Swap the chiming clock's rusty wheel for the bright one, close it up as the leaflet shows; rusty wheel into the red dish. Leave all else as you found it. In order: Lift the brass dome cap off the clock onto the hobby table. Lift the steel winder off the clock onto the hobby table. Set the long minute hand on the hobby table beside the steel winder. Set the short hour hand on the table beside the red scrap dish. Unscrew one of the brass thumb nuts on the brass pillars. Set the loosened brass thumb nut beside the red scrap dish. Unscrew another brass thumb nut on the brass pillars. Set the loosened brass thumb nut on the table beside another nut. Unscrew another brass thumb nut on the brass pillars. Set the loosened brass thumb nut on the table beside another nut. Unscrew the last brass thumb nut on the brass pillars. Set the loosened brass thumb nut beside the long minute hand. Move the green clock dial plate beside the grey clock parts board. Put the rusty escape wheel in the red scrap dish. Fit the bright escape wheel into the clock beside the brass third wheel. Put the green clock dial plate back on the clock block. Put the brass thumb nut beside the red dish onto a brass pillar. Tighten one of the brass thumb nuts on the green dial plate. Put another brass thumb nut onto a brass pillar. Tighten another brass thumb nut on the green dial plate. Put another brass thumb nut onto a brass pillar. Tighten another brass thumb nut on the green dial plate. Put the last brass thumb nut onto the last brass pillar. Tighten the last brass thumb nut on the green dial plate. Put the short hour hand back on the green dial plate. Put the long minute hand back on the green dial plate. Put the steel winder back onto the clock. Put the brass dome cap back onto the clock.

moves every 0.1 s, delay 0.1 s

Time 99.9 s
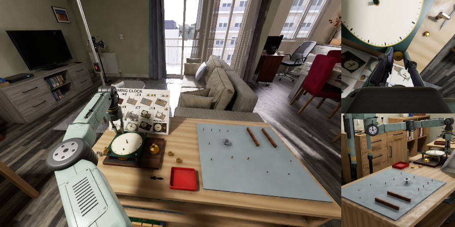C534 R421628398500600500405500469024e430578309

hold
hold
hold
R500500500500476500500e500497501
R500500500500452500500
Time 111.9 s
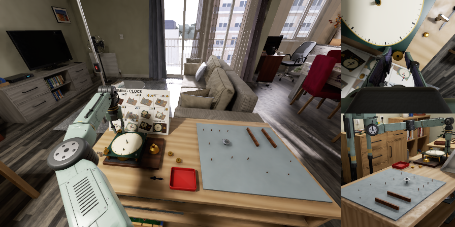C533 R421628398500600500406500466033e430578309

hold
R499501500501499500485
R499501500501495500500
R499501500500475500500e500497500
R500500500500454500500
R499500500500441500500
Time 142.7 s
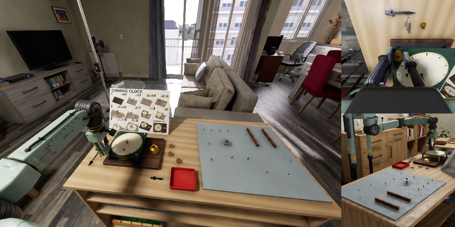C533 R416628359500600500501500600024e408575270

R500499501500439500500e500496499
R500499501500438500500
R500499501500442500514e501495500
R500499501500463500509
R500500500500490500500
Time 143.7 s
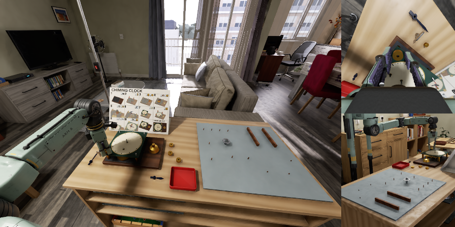C533 R417627359500600500457500590033e408574270

R500500500500562500500e500501501
R501502500500561500500
R500500500500561500500e500501500
R500499500500560500500
R500500500500561500500e500501500
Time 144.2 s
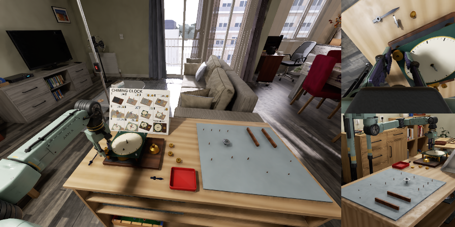C534 R417628359500600500561500579033e408577270

R500501500500560500500
R500500500500561500500e500502500
R500499499500561500500
R500499499500562500500e500501501
R500500500500561500500
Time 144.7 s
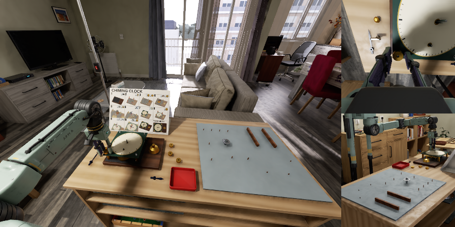C533 R417628359500600500598500482033e408578270

R500500500500560500500e500500500
R500501500500561500500
R500500500500561500500e500499499
R500500500500562500500
R499500500500561500500
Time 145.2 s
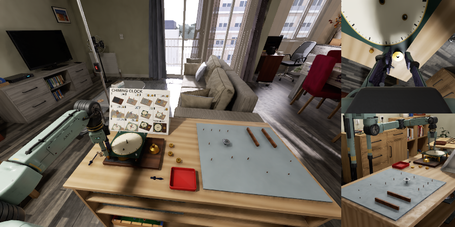C533 R417628359500600500540500408033e408579270

R500500500501561500500e500501501
R500500500501561500500
R500500500500562501500e500500500
R500500500500561500500
R500501500500561500500e500499500
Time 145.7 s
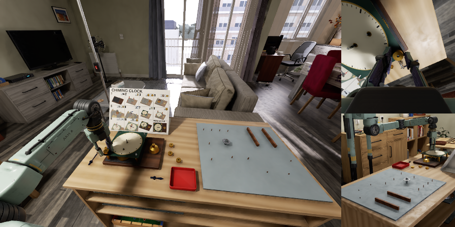C533 R417628359500600500428500431033e408580270

R499501500500556500500
R499499500500537500500
R500499500500514500500
hold
hold
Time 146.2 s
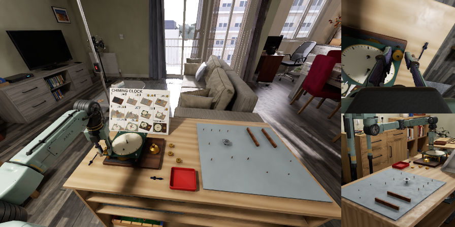C534 R416628359500600500401500488033e408580270

R500501501500499500485
R500501501500495500500
R500501500500475501500e500499500
R500500500500453501500
R500500500500442500500e500498500
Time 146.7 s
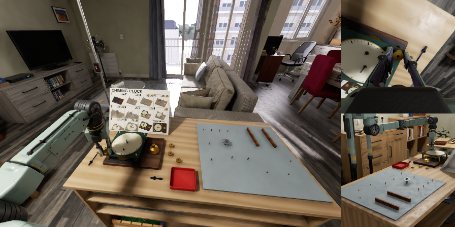C533 R416628359500600500406500465025e408580270

R500500501500440500500
R500500501500439500490e500498499
R500500500500439500500
R500500500500439500500e500496499
R500500500500439500500
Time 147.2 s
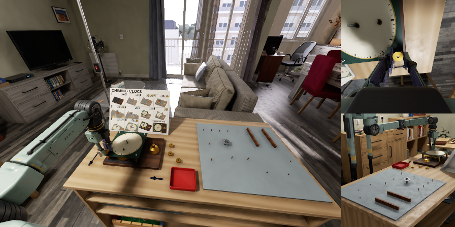C533 R417628359500600500487500401024e408580270

R500500500500440501500e500497499
R500500500500439500500
R500500500500440500500e500498500
R500500500500440500500
R500500500500439500500e500496499
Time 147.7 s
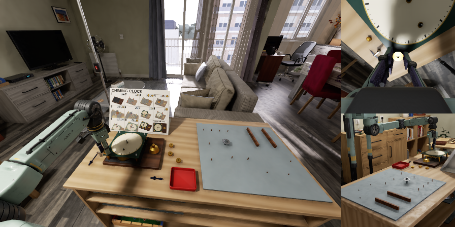C534 R417628359500600500575500434024e408579270

R500500500500439500500
R500500500500440500500e500497499
R500500500500439500500
R500500500500439500500e500497499
R500500501500438500500
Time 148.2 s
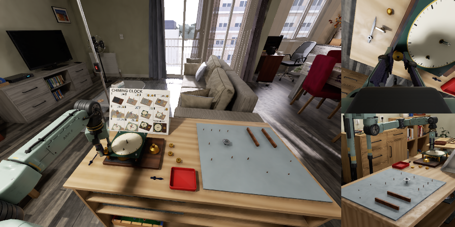C533 R417628359500600500589500546024e408578270

R500500501500439500500e500497499
R500500501500440500500
R500500501500439500500e500496499
R500500501500439500500
R500500501500440500500e501493501
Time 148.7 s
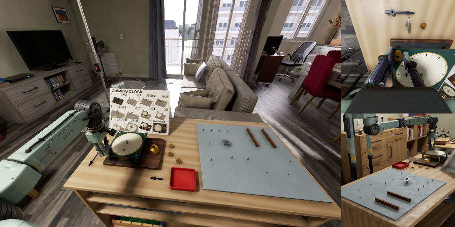C533 R416629359500600500500500600024e408577270

R500500501500439500500
R500500501500440500500
R500500501500443500515e500497499
R500500501500463500509
R500500501500489500500
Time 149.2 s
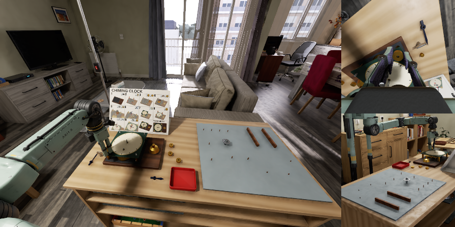C533 R416628359500600500414500551028e408575270

R500500501500521500500
R500500500500546500500e500502500
R500500500500558500500
R500500500500561500500e500501500
R501500500500561500500
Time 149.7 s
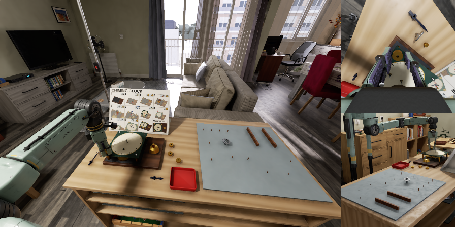C533 R416628360500600500457500590033e408575270

R501500500500562500500e500502501
R500500500500560500500
R500500500500561500500e500501500
R500500500500560500500
R500500500500561500500
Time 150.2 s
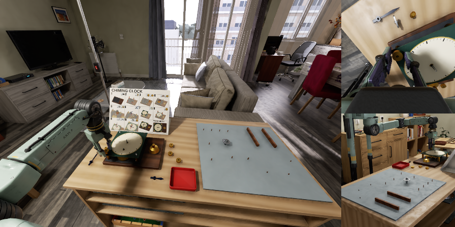C534 R417628360500600500551500586033e408576270

R500500500500561500500e500503501
R500500499500561500500
R500500499500561500500e500501501
R500500500500562500500
R500500500500560500500e500500500
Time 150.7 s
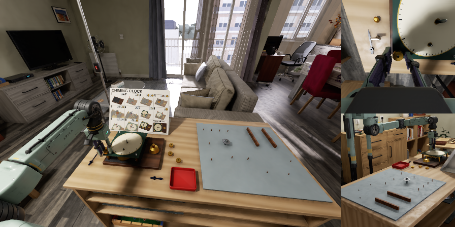C533 R417628359500600500598500483033e408578270

R500500500500561500500
R500500500500560500500e500499499
R500500500500561500500
R500500500500561501500e500501500
R500500500500561500500
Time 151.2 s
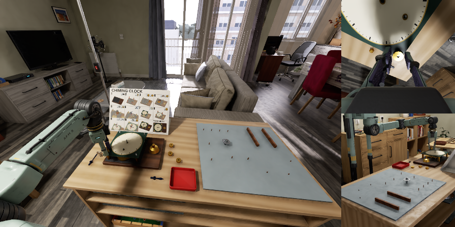C534 R417628359500600500540500408033e408579270

R500500500500562500500e500500500
R499500500500561500500
R500500500500560500500e500501500
R500501500500561500500
R500500500500560500500e500499500
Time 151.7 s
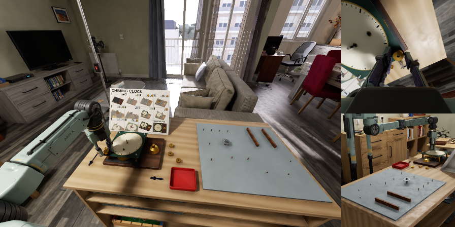C533 R417628359500600500428500430033e408580270

R500500500500556500500
R500499500500536500500
R500500500500515500500
hold
hold
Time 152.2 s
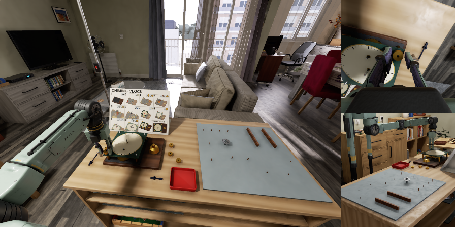C534 R417628359500600500401500488033e408581270

R500500500500499500485
R500501500501495499500
R500501500501475499500e500497499
R500500500500453500500
R500499500499442500500
R500499500500439500500e499498500
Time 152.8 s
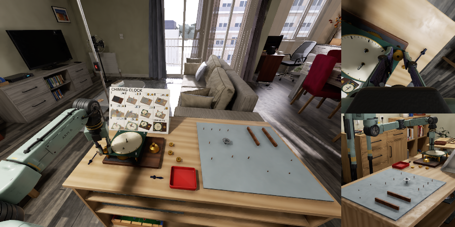C533 R417626359500600501406501466025e408578270

R500499500500438500500
R500499500500439500490e500497501
R500499500500440500500
R501499500500439500500e500497499
R501499500500439500500
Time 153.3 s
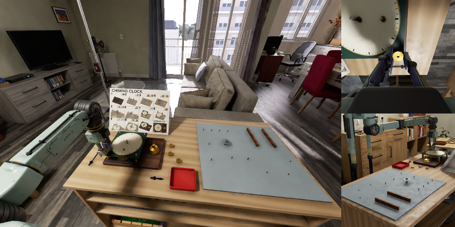C533 R416628359500600500487500401024e408580270

R501499500500438500500e500496500
R501499500500439500500
R501499501500439500500e501495502
R501499501500439500500
R500499501500439500500e501496502
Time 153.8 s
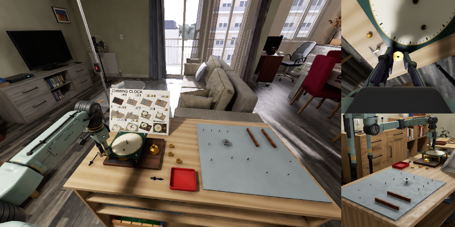C534 R417629359499600500582501442024e408579270

R500499501500439500500
R500499501500440500500e500497500
R500499501500439500500
R500499501500439500500e500497500
R500499501500439500500
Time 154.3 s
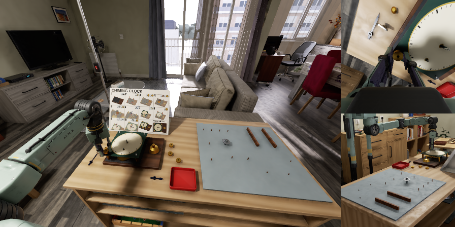C534 R417628359500600499589501546024e408577270

R500499501500439500500e500497499
R499499501500440500500e501495501
R499499501500440500500
R499499501500438500500e500497498
R499499501500439500500
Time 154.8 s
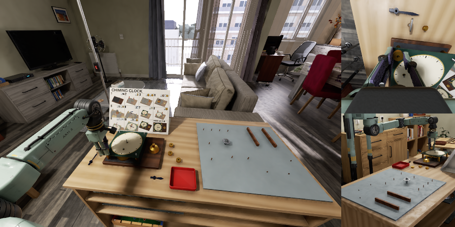C533 R417627359500600499489501599024e408575270

R499499501500440500500e500495498
R499499501500444500515
R499499501500463500509
R499499500500488500500
R500500499500520500500e500498499
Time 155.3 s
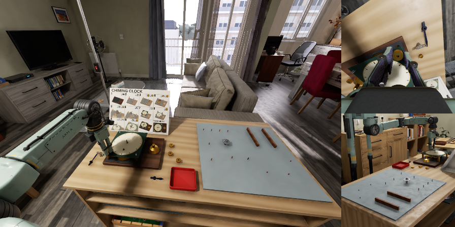C533 R417628360501600500414501551027e408575270

R500500500500544500500
R500500500500554500500e500502500
R500501500500556500500
R500500500501557500500e500501501
R501500500500558500500
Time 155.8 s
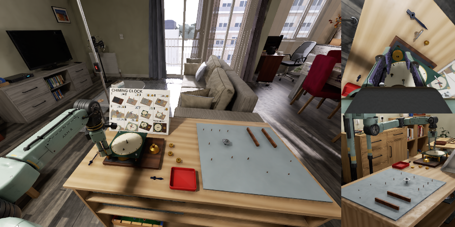C534 R416628359500600500462501593033e408575270

R500499500500557500500
R500500500500557500500e500503502
R500501500500557500500
R501500500500556500500e500500500
R501500500500557500500
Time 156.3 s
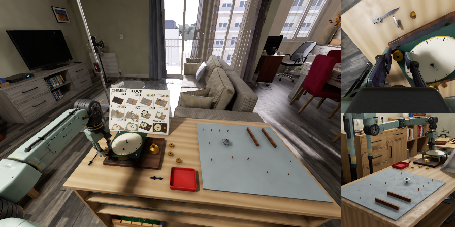C533 R416627359500600499561500579033e408577270

R500500500500557500500e500500500
R500501500500557500500
R500500500500558500500e500501500
R500500499500558500500
R500499499500557500500e500500500
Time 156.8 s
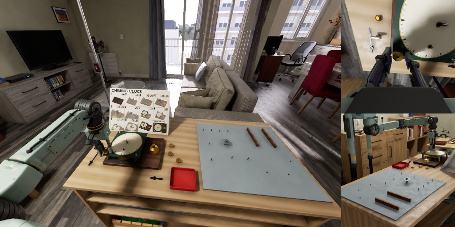C534 R417628359500600499599500488033e408578270

R500500500500557500500
R499500500500557500500e500500500
R499500500500557500500
R499500500500557500500e500502500
R500500500500558500500e500500500
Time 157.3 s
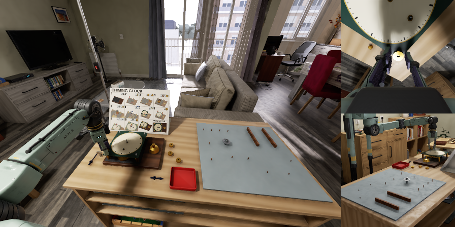C534 R416627359499600500542500409033e408578270

R500500500500553500500
R500500500500535500500
R500500500
hold
hold
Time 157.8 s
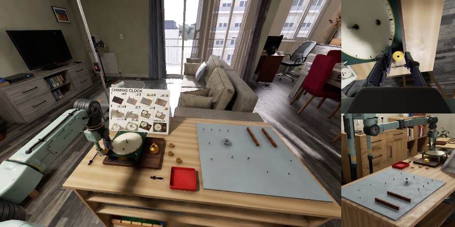C533 R416627359500600500472500404033e408579270

R500500500500499500485
R501500499500495499500
R501500499501477499500e499499497
R500500500500457500500
R500500500500445500500e500497500
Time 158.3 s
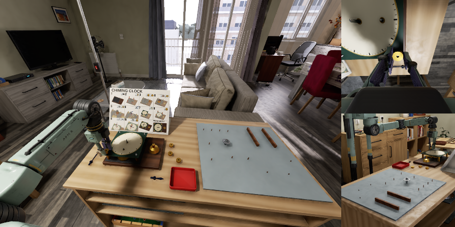C534 R417628359500600501493501400025e408580270

R500500500500443500500
R500500500500443500500e500497499
R500500501500443500490
R500500501500444500500e500498500
R500500500500442500500
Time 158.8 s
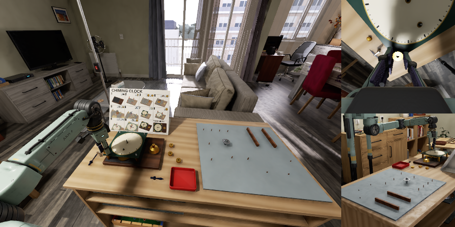C533 R417628359500600500581500442024e408579270

R500500500500443500500e500497499
R500500500500444500500
R500500500500443500500e501495502
R500500500500442500500
R500500500500443500500
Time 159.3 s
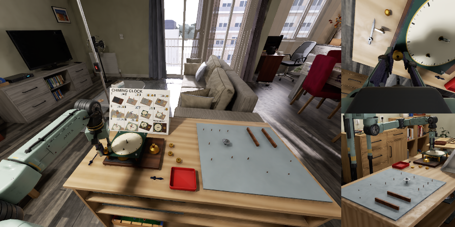C533 R417627359499600500592500540024e408577270

R500500500500443500500e500497501
R500500500500442500500
R500500500500444499500e500496499
R500500500500443499500
R500500500500444500500e500497499
